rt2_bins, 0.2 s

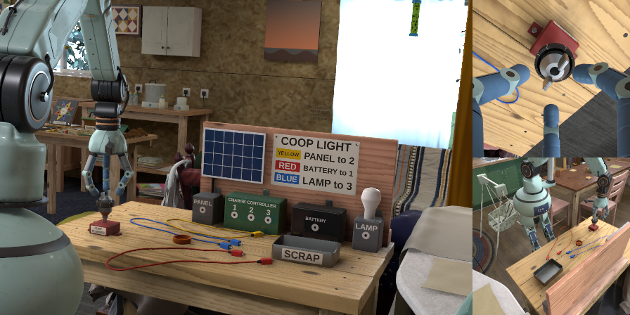R 478 201 109, 0 -1 -100, -22 98 -1, 49, tips 0 -33 147, 28 16 147, -28 16 147. Base. Camera -693 -761 431, 88 45 -15, 47 -88 6

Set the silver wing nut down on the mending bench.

0 128 128 128 128 128 128 183 128 132 128 125 126 128 131 126 128 128 128 128
